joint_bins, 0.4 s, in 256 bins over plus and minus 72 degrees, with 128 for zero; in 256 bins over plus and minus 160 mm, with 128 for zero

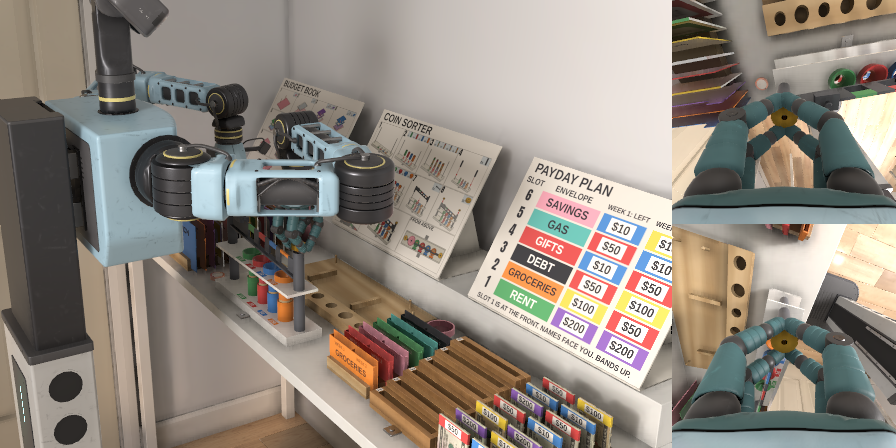R joints 89 40 -85 126 -88 95 70, 351 -91 200, 0 -1 -100, -96 -28 0, 0, tips 19 -5 130, 19 7 129, -19 7 129, -19 -6 129. L joints 102 67 -98 134 -84 89 -32, 350 210 202, 0 0 -100, -16 -99 0, 0, tips 20 2 130, 19 -6 131, -19 -3 129, -19 6 130. Torso joints 712. Base. Camera -395 -1441 788, 49 80 -34, 85 -52 0

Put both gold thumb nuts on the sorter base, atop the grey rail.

128 128 128 128 128 128 211 1 128 128 128 128 128 128 128 128 128 128 128 128 126 128 129 128 127 128 45 0 128 128 128 128 128 128 128 128 128 128 128 128 128 128 128 128
